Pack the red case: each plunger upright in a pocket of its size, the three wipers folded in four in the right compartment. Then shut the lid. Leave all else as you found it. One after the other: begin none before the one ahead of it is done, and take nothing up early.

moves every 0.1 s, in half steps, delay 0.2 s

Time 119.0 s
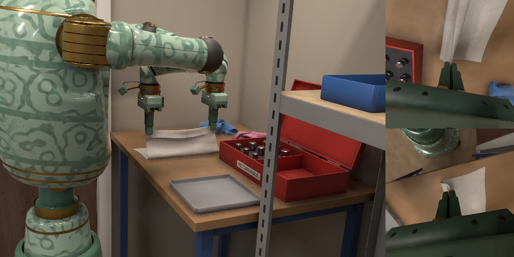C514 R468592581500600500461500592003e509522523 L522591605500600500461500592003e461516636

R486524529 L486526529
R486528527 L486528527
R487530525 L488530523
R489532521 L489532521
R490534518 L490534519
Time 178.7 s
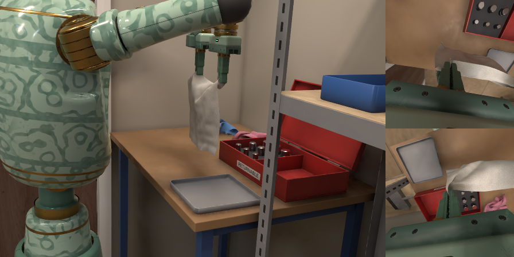C514 R525542548500600500462500592002e518490475 L508542591500600499537499407003e457502640

hold
hold
hold
hold
hold
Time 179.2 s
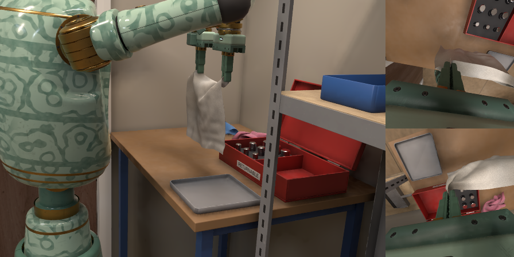C514 R527541548500600500461500592002e518490476 L508541592500600499540499408003e457501640

hold
R500498500500498500500
hold
hold
R498500499
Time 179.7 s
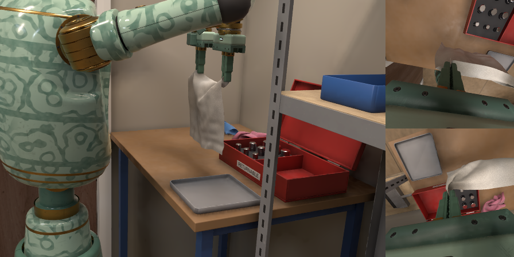C514 R527541548500600500461500592002e518490476 L508541592500600499540499408003e457501640

hold
hold
hold
hold
hold
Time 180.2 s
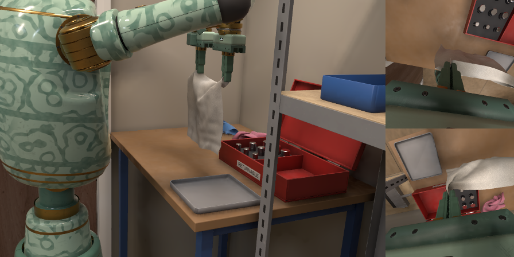C514 R527541548500600500461500592002e518490476 L508541592500600499540499408003e457501640

hold
hold
hold
hold
hold
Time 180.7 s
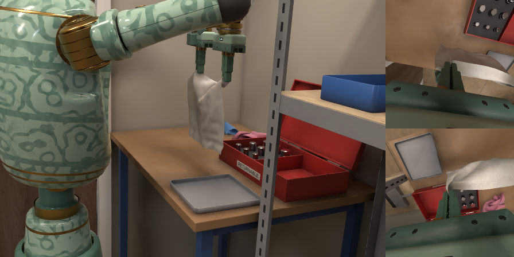C514 R527541548500600500461500592002e518490476 L508541592500600499540499408003e457501640

hold
hold
hold
hold
hold
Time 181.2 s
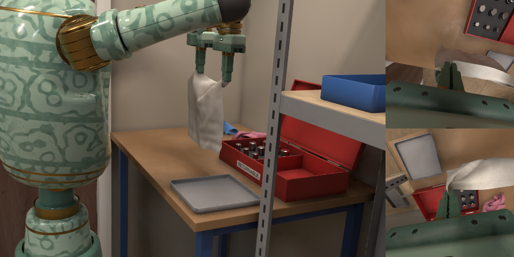C514 R527541548500600500461500592002e518490476 L508541592500600499540499408003e457501640

hold
hold
hold
hold
hold
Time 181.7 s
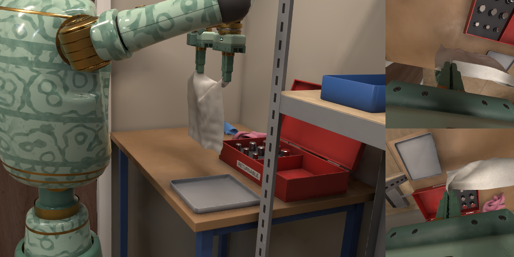C514 R527541548500600500461500592002e518490476 L508541592500600499540499408003e457501640

hold
hold
hold
hold
hold
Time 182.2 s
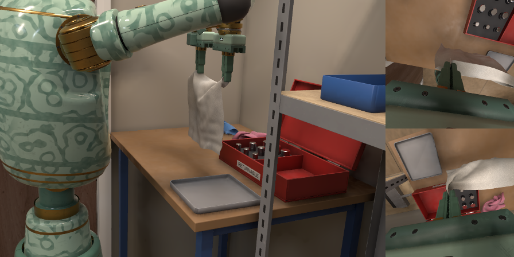C514 R527541548500600500461500592002e518490476 L508541592500600499540499408003e457501640

R506504502 L505504504
R516508504 L513510510
R527516509 L523516516502500501500
R534520512 L529520519
R534522512 L531524520501500498500
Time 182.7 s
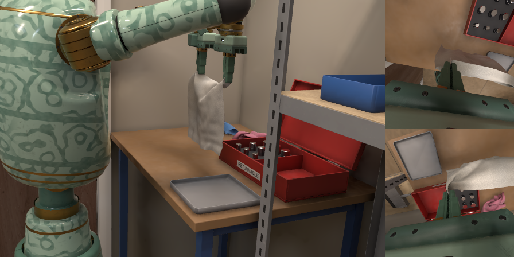C514 R528542549500600500461500592002e519490477 L510542593500600499540499408003e457502640

R530524511 L527526518501500498500
R521532507 L518530514
R510536502 L508536506
R497538497 L497538501
R488538493498498499500 L486538496
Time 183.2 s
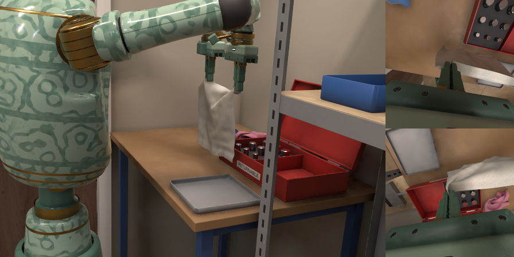C514 R537549552500600500461500592002e520494481 L517549597500600500539500408003e459505638

R479536489 L478534491e493532512
R472534488 L472532488
R469532487 L468532489
R468530484 L468532489
R468530484 L469530487
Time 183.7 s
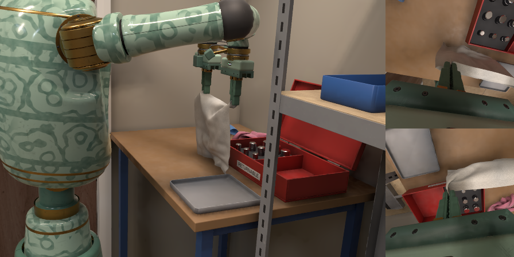C514 R533559551500600499460501592002e521499479 L514559596500600500540500408003e458513640

R469532485 L469530487
R469532485 L469532487
R469532487 L468532489
R469530487 L468530489
R469530485 L471530488
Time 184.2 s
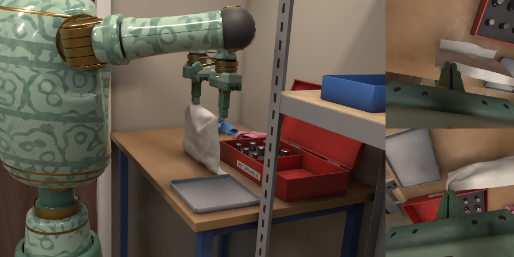C514 R525568547500600499460501592002e522504475 L505568592500600500539500408003e455519643

R469532485 L469532487
R469530485 L469530487
R469530487500500500500 L468530489
R469532487 L468532489
R469532485 L469530487
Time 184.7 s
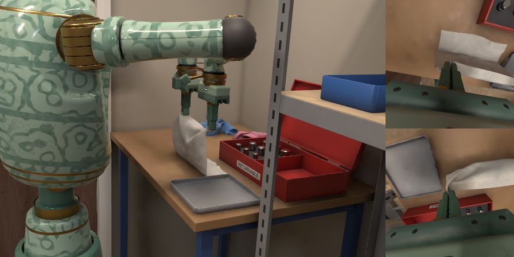C514 R517577543500600499460501592002e522509473 L497577589500600500540500408003e453525645

R468528484 L467528486
R465524485 L465524485
R463518484e499522491 L462520486
R460516481e499520493 L461516485
R460514481 L461514484
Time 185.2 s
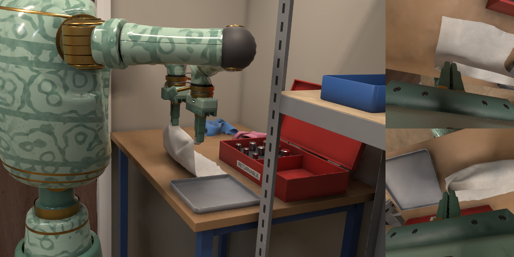C514 R508585540500600500460500592002e522514471 L489585585500600500540500408003e450531646

R469510487 L467510486
R476506490 L477506492
R487504495 L486504496
hold
hold
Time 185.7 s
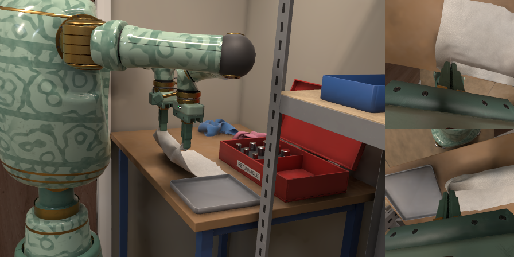C514 R500588536500600500460500592002e522518469 L480588582500600501540500408003e449535646

L500498500
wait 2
R504500502 L505500504
R513500505 L512500507
R523500512 L522500514
R532500518 L532500518
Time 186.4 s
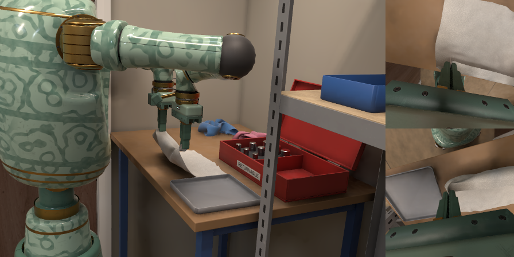C514 R499589536500600500460500592002e522518469 L480588582500600500540500408003e449535646

R534502521 L534502521
R534504521 L534502521500500500500
R535508519 L535506519
R534512517503500499500 L534512517
R533518514 L534518517
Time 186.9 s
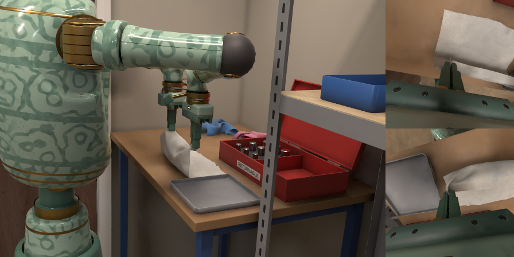C514 R508589541500600499460501592002e522517472 L488589586500600500540500408003e449533646

R531522513 L533522514
R531524513 L531524513
R531524513 L529524514
R531526513 L529526514
R528528512 L528528512
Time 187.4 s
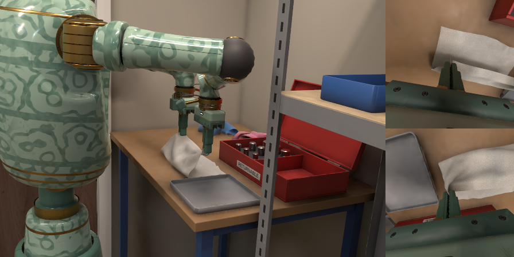C514 R517595545500600500460500592002e522520475 L497594590499600500540500408003e451535644

R526532511 L526530511
R526532511 L524532510
R522532509 L522534509
R520534509 L520534509
R517532507 L515530506
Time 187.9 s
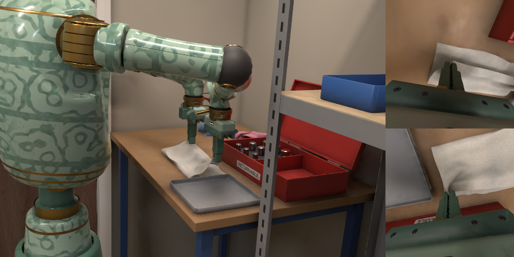C514 R524603549500600500460500592002e522525480 L505602594499600500540500408003e452538641

R509524504 L509524504
R504514502 L506514502
hold
hold
R500500500
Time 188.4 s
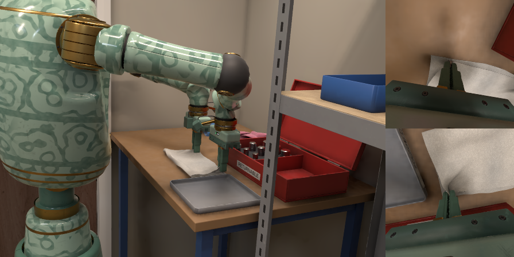C514 R528610550500600500461500592002e521529483 L509610595500600500540500408003e453542638

R506502502 L501502503
R509502504497500501500 L503504503
hold
L502500501
R501500498
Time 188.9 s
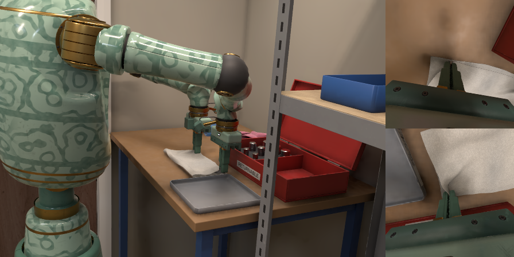C514 R530611551499600500461500592002e521529484 L510610596500600500540500408003e453542638

hold
hold
hold
R502500494500500500512 L494500508501502498519
R504500491500500500524 L490500518501502498540
R503500488 L488500523500500500535
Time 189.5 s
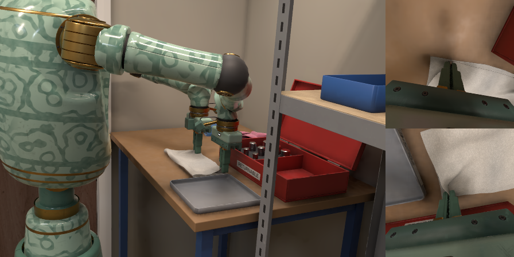C514 R530611551499600499461500592002e521529484 L510610596500600500540500408003e453542638

R502496490 L491496522e483504515
R502484494 L495484513
R499468497 L496470505
R494450498 L494450498
R493442497 L491442496
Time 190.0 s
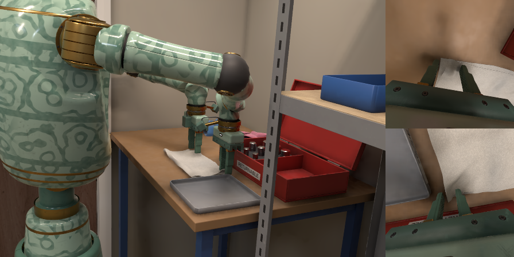C514 R531610549500600500461500592026e522528482 L508609601500600500539500408046e450542642

R493460497 L494460498
L498486499
hold
hold
hold
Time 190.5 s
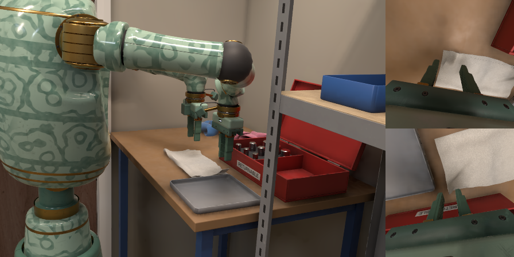C514 R530599548500600500461500592026e522522480 L506599600501600500539500408046e450537644

hold
R495486496501498498534 L494500498
R492474492502496496500 L492500494
R488458486502494496500 L487500490
R486448481502492496500e500474470 L483502489
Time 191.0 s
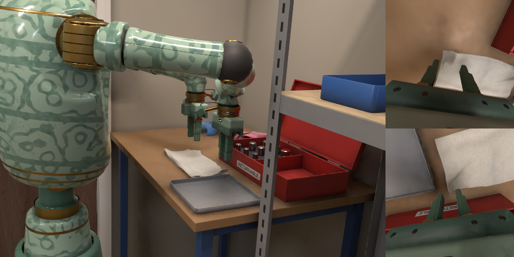C514 R529599548500600500460500592027e522521479 L506599600500600500539500408046e450537644

R484442480502490494500 L481502488499498502500
R483444480502490494500 L481502488
R474450478504486495500 L485504489
R467456475504480495500 L486506492
R463462474505476493500 L486506492
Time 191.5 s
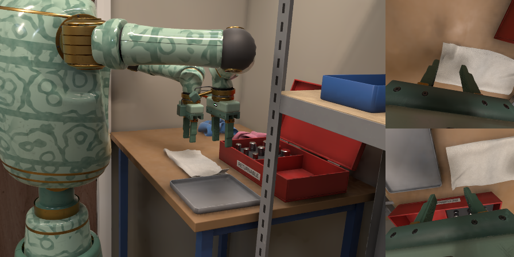C514 R526585543505600502453500588060e522513471 L502600597500600500540500408046e449538645

R462464473505474493500 L486508492
R459464474505474493500 L486510492
R457464473507474494500 L488510493
R458466471507474494500 L487508495
R460466472505474493500 L488508493
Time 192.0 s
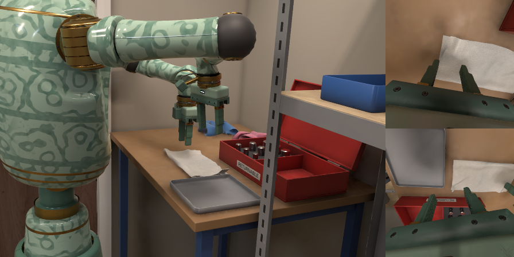C514 R516574536510599509435500576060e520507460 L499602595500600500540500408046e448539645

R466472479504478495500 L490506493
R476480485503484497500 L491504496
R486490492
hold
hold
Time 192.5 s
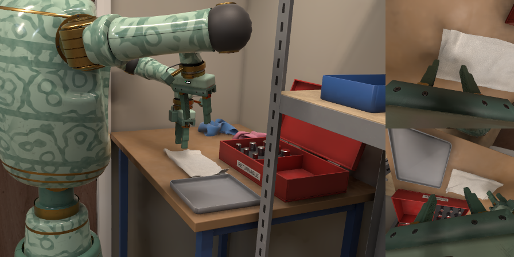C514 R507566530513598517420500560060e516503451 L496604594500600500540500408046e447541645

hold
L501506498
L503512499
L503520499
L504524502
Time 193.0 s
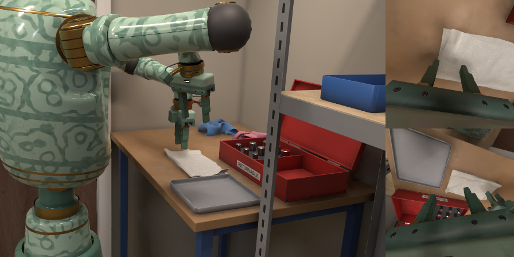C514 R506566530513598517420500560060e516503450 L496605593500600500540500408046e447541645

L504522502
L503514499501502498500
L501506498
hold
L500500500
